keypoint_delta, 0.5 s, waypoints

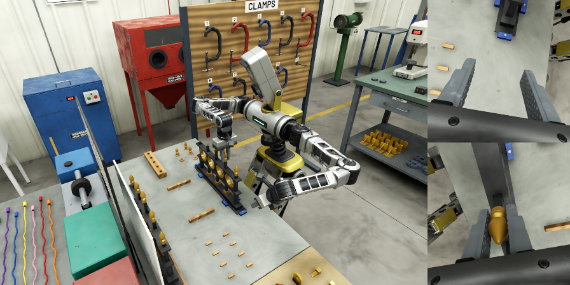R 24 767 1070, 0 100 0, -86 0 -51, 19. L 156 813 813, -31 79 53, 86 0 51, 55. Base. Camera 1019, -2 53 85, 100 4 0

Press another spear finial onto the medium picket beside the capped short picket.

R500506500485501491517501510 L500500500499500500500500500 B500500500
